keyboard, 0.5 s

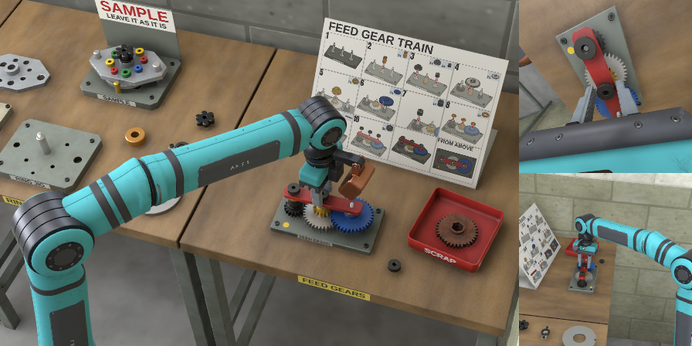R 17 1467 1153, 0 100 0, 50 0 87, 35. Camera 1565, -6 77 64, 100 8 0

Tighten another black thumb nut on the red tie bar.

> a1 q60
